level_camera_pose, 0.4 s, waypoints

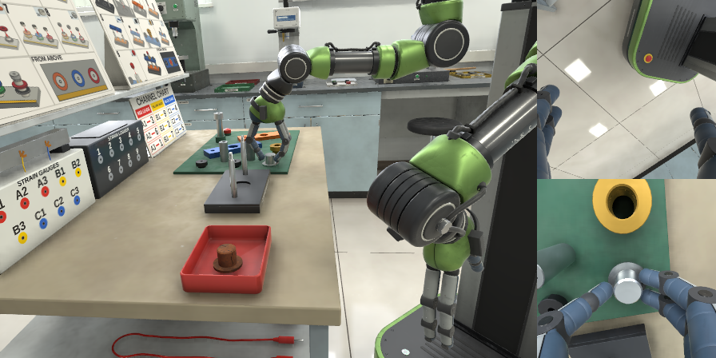R -12 278 909, 0 100 0, 97 0 -24, 27, tips 0 -23 146, 12 21 147, -12 21 147. L 264 373 446, 29 95 10, 68 -28 68, 126, tips 0 75 145, 12 -74 147, -12 -74 147. Base. Camera 1114, -2 36 93, 100 5 0
R497569477500600500597500476027t500500500i500500500m500500500 L566593361529595510568472568126t500500500i500500500m500500500 B500500500

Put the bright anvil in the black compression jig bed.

R497569477501600500597499477005t500516494i500488496m500488496 L566593361529595511568472568126
